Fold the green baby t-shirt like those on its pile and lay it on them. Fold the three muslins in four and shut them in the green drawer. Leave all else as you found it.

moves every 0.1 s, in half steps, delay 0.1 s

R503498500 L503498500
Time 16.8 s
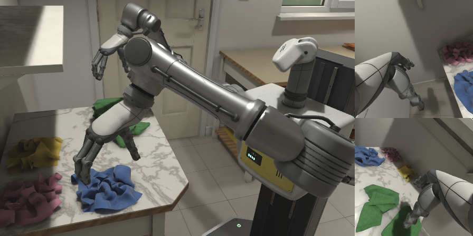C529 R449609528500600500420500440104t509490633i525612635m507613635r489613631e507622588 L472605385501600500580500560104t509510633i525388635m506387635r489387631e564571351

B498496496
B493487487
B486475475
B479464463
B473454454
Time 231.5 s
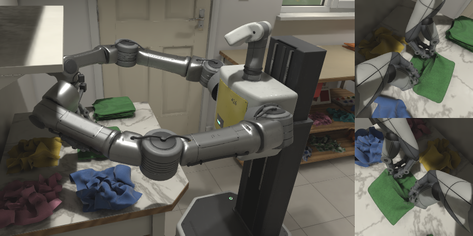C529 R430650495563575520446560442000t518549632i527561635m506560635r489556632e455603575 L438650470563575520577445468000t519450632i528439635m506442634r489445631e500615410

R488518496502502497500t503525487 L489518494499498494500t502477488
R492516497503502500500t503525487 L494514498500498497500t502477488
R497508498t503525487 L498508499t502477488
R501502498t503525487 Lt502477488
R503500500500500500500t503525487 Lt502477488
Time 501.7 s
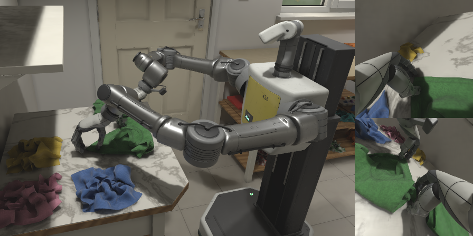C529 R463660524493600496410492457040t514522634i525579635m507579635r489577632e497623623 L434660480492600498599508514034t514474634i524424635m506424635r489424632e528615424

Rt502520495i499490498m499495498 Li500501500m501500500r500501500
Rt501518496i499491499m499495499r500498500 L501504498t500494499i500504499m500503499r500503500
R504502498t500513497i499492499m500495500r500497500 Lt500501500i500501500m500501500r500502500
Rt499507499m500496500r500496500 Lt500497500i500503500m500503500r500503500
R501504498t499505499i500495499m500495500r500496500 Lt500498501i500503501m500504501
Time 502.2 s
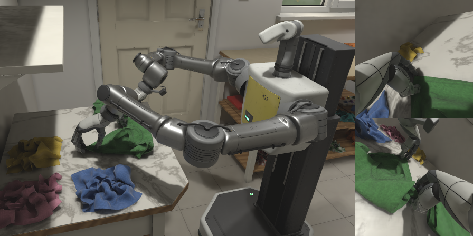C529 R463661523492600496410491457010t518544630i524568634m506572634r489572632e497623623 L434661479492600498599508514029t515471634i525427635m507425635r489428632e528615424

Rt499502500r500495500
Rt498498501i500498500 Lt500495499i500503499m500501499r500503500
Rt498495502i500500501r500497500 Lt501486497i500508498m500504499r500506500
R503504500t498496502i500499501r500498500 Lt502483495i499510497m500505498
Rt499504499i500496500m500498500r500498500 Lt501484495i499509498m500506499
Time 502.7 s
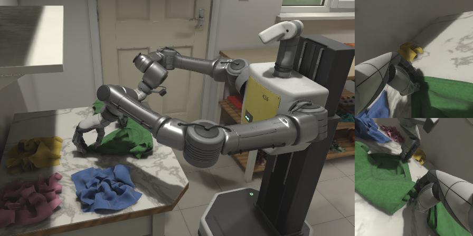C529 R462661523492600496410491457008t517542631i524566634m506568634r489566632e497623623 L434661479492600498599508514014t517462633i525434634m507430635r489433632e528615424

Rt500508498i500495499m500497500 Lt500489496i499507498m500505499r500503500
R503504500t500507498m500497500r500498500 L501502498t499494498i500504499
Rt499502499i500497499r500498500 L501504498t499495499r500502500
Rt499498501i500498500r500498500 L503504500t499497499r500502500
Rt498496502i500500501m500500501 L501506498t499500501i500502500m500500501r500502500
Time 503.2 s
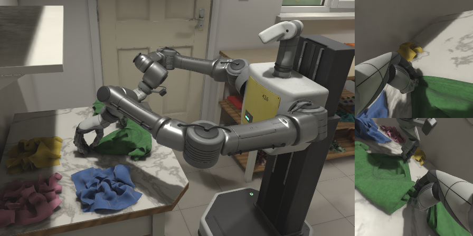C529 R463661523492600496410491457002t518546631i524564634m506565634r489563632e497623623 L434662479492600498599508514000t518454630i524438634m507436633r489437632e528616424

Rt498495502m500501501r500499500 L501506498t499503501i500501500m500499501
Rr500499500 Lt498505502r500501500
Rt499497501r500498500 Lt498506502i500500501r500502500
R501504498t499499500m500499500 Lt498505502
Rt500504499i500497500m500498500 Lt499499500i499504499m500501500
Rt501511496i500494498m500496498 Lt500492498i499508497m500504499
R503504500t501513495i499492497m500496498 L503504500t500491497
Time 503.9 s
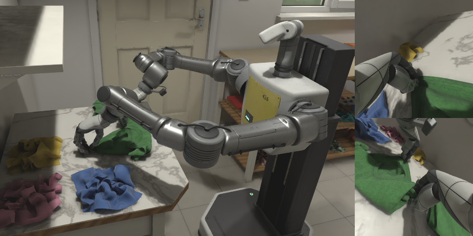C529 R463661523492600496410491457006t517541633i524563635m506564635r489561632e497623623 L434661479491600498599509514001t518454631i524438635m507436634r489440632e528616424

Rt500511496i499492497m500496499r500499500 Lt500491497i499508497
Rt500509497 L501506498t500490497i499509497m500502500r500501500
Rt500509497 Lt500490497
Rt500510496i499492497m500498499 L501504498t500490496i498510496m500502499
Rt500510496i499491497r500499500 Lt500490496i498511496m500503499r500502500
Rt500510496 Lt500489496
Rt500510496m500498499 L501506498t500489496
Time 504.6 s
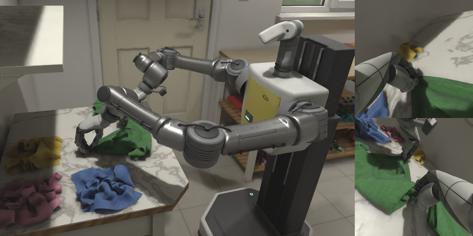C529 R463661523492600496410491457000t518547631i525562634m506560634r489559632e497623623 L434661479492600498599508514000t518453631i525438635m507441633r489442632e528616424

Rt500510496 Lt500489496
Rt500510496 Lt500489496i498512496
Rt500510496 Lt500489496
Rt500510496 Lt500489496r500501500
Rt500510496 L501506498t500488496m499502500
Rt500510496 Lt500488496
Rt500510496 Lt501488495i497513495r500501500
Rt500510496 L501504498t501488495m500502499
R502500501502500501500t500510496 L501502498500500503500t501488495r500501500
R502494501500500503500t500510496 L502496497499500504500t501488495i498514495
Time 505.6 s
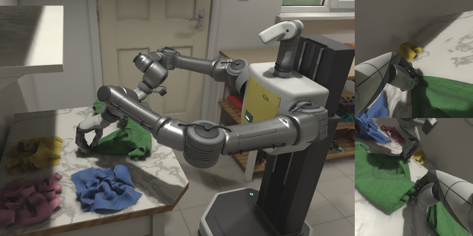C529 R463661523492600496410491457000t518548631i525562634m506560634r489559632e497623623 L434661479492600498599509514000t518452632i525438636m506443633r489444632e528616424

R503488500499500504500t500510496 L505488496500500507500t501488495
R501482498497502508500t500510496 L508480496500500507500t501488495
R501476498497502508500t500510496m500497499 L511474496498500509500t501488495
R500474500497502508500t500510496 L512472494500500510500t501487495
R498474499497502508500t500510496 L512472494500500510500t501487495
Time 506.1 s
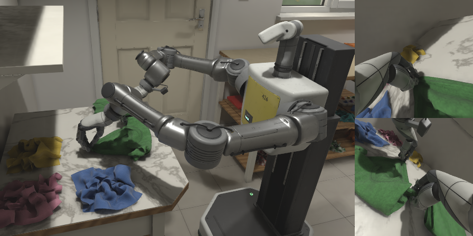C529 R462656524486599494410485458000t518548631i525562634m506560634r489559632e498621624 L435657479484599498598516514000t518452632i526439636m506444633r489445632e530613420

R498472496496502509500t500510496r500499500 L513472493498500509500t501487495
R498470496497502510500t500510496 L514470491498500509500t501487495m500501500r500501500
R495468496497504510500t500510496 L517468488500500510500t501487495i497514495
R492468494497504510500t500510496 L521468486500500510500t501487495
R486468492496504509500t500510496 L526468482498500509500t501487495i497515495m500502500
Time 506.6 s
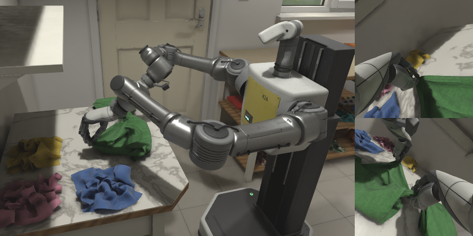C529 R460650523479597491411477461000t518548631i525562634m506560634r489558632e498619624 L438650476476597497596524514000t518451632i526438636m506444633r489446632e532611416

R483468489496504509500t500510496 L529466479497500510500t501487494r500501500
R483466489497504510500t500510496 L533464477497500510500t501486494m500502499
R483464489496502512500t500510496 L534464476500500510500t501486494i496515494m500502499r500501500
R483462489496502512500t500510496 L535462477500500510500t501486494
R484460491496504512500t500510496 L537462478497500510500t501486494
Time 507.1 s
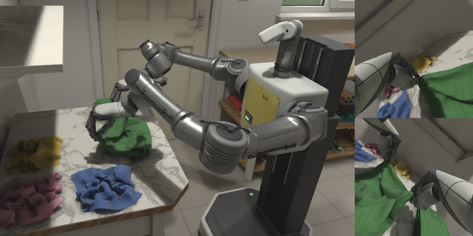C529 R454640520469594488413467465000t518548631i525562634m506560634r489558632e496616622 L445640470466594496593534513000t518452633i526439636m506445633r489447632e540605406

R490458490496504509500t500510496 L536460480497500510500t501486494
R493458492496504509500t500510496 L536460480498500509500t501486494
R499456492497504510500t500510496 L536456482498500509500t501486494
R505456494497502510500t500510496 L535456487498500509500t501486494
R510454493498502509500t500510496 L537454488500498507500t501486494
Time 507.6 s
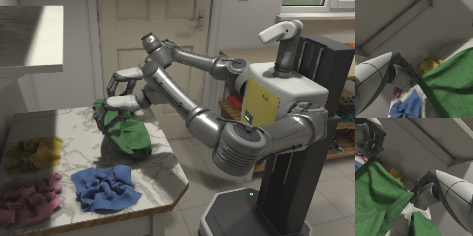C529 R452630518461591486415458469000t518548631i525562634m506560634r489558632e495612619 L454630466458591494590542513000t518452633i525439636m506445633r489447632e547600399

R510454493497502508500t500510496 L539452489500498507500t501486494e521486483
R513450490497502508500t500510496 L540450490498498509500t501486494
R516448489497502508500t500510496 L539450492498498509500t501486494
R517446491498502509500t500510496i498490497 L539446492500498507500t501486494
R519446492498502509500t500510496 L540446493500498507500t501486494
